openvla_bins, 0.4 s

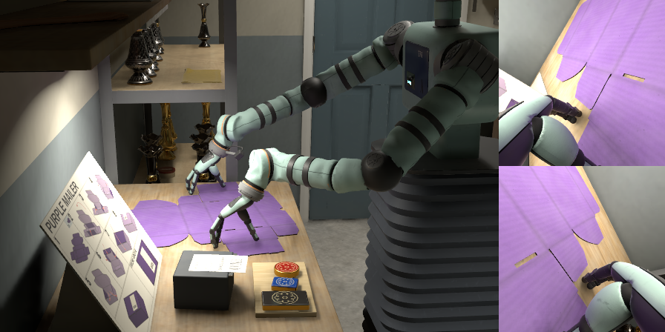R -128 66 1897, 8 87 48, -96 19 -19, 81, tips 13 -10 103, 18 89 104, 4 90 105. L -33 182 1534, 14 98 14, 99 -14 3, 81, tips 13 10 103, 18 -89 104, 3 -89 105. Base. Camera 1452, 0 -95 -30

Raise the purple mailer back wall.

129 131 129 128 128 128 255 128 128 128 128 128 128 128 128 128 128 131 129 128 128 128 255 128 128 128 128 128 128 128 128 128 128 128 128
